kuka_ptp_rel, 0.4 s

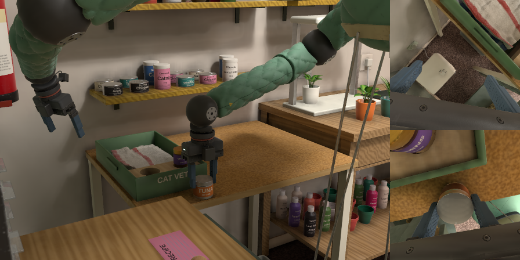R joints 47 9 -98 89 -133 78 -78, 516 197 45, 0 0 -100, -23 -97 0, 55. L joints 51 52 -70 74 87 -61 -57, 847 444 177, 11 -32 -94, -95 -32 0, 110. Torso joints 931. Base. Camera -326 964 551, 72 -63 -30, -66 -75 -1

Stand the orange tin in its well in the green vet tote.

R: PTP_REL {A1 1.38, A2 0.49, A3 0.58, A4 2.80, A5 1.07, A6 2.03, A7 1.06}
R: GRIP(51.7)
L: GRIP(110.0)
